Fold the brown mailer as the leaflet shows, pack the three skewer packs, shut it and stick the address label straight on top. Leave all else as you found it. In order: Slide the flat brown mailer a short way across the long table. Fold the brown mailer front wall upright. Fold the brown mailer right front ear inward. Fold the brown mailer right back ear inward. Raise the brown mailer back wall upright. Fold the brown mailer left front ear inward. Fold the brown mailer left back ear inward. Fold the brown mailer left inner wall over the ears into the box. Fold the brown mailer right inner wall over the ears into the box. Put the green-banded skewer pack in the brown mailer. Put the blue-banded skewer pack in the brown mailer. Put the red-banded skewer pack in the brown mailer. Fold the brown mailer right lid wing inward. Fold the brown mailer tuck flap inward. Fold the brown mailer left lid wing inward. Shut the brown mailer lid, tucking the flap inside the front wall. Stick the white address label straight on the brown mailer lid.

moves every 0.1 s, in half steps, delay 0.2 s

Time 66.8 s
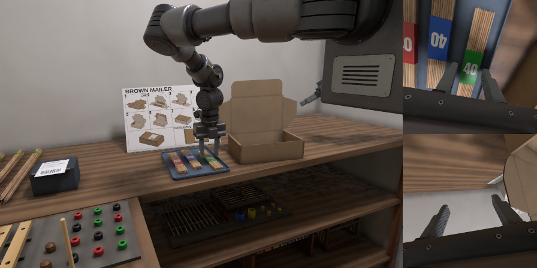C516 R610549532436558551437500422079e719498502 L503590479497599511595500530045e477484430

L500504500
hold
hold
L500502500500500500481
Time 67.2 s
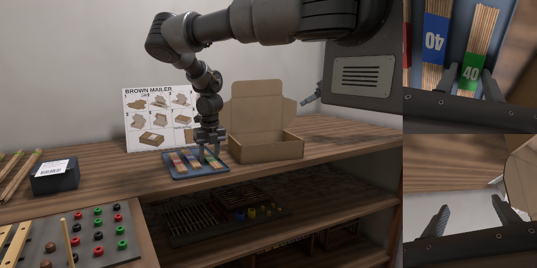C516 R610549532436557551437500422079e719499502 L503592479496599511595500530045e477486430

hold
hold
hold
hold
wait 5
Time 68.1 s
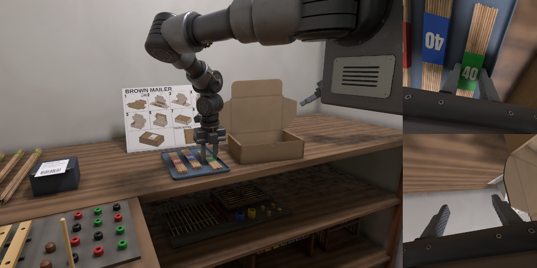C516 R610549532436557551437500422079e719499502 L503592479496599511595500530032e477486430

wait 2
L500458500
L500416500500498500500
L504398502500488500500
L508414502500474500500
L510440506502452499500
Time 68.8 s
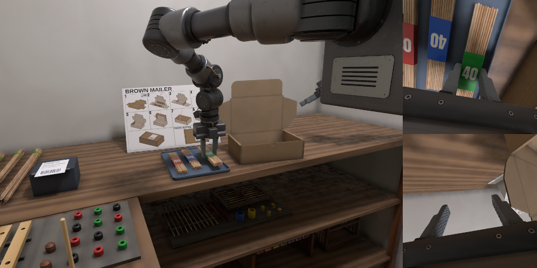C516 R610549533436558551437500422079e719499502 L502584479496599512595500530032e476481429

L509466508503434498500
L509484508503424498500e515496519
L511490507503422498500e516496521
L514490508503420498500
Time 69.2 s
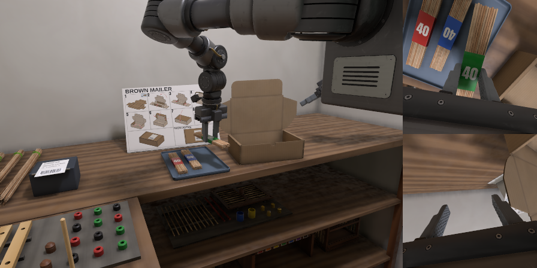C516 R610549532436557551437500422079e719499502 L504571480494599512582499557032e476474429

L522492510503422498500
L538494513502430499500
L556496516502440499500e545492546
L578498522502454499500e564484558
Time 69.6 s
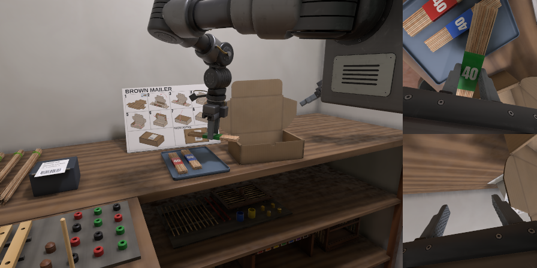C516 R610549532436557551437500422079e719498502 L507570481490599509541496591032e479475433

L597498527502468499500e576490564
L607500529500476500500e584500565
L609500529502478499500e588492560
L607502529502478499500e592492555
